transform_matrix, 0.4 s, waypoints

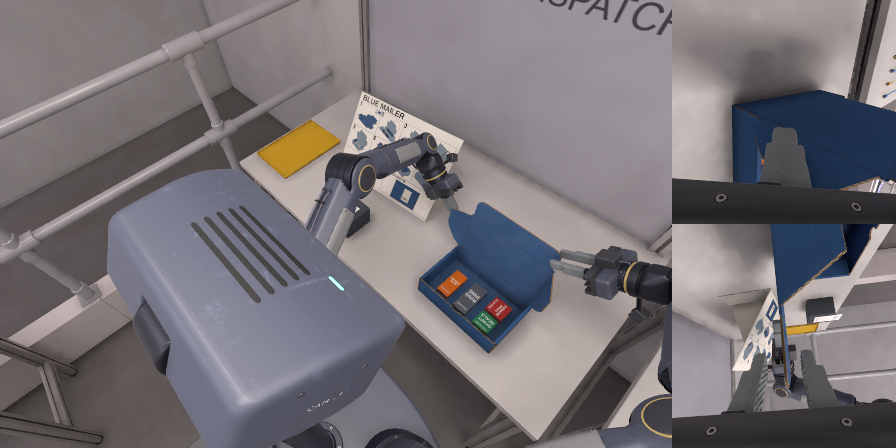R 616 -86 1087, -1 85 -53, -100 0 2, 30. L 638 202 967, 0 -71 -71, 0 -71 71, 0. Base. Camera 12 -128 1831, 32 51 -80, 77 -63 -9
right matrix: -0.020 -1.000 -0.010 0.616 -0.530 0.002 0.848 -0.086 -0.847 0.023 -0.530 1.087; gripper: 0.030
left matrix: 1.000 -0.004 0.000 0.638 -0.003 -0.706 -0.709 0.202 0.002 0.709 -0.706 0.967; gripper: 0.000
base: 0.000 0.000 0.000

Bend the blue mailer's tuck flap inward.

right matrix: -0.021 -1.000 -0.008 0.617 -0.531 0.004 0.848 -0.056 -0.847 0.022 -0.530 1.069
left matrix: 1.000 -0.004 -0.001 0.638 -0.003 -0.705 -0.709 0.202 0.002 0.709 -0.705 0.967
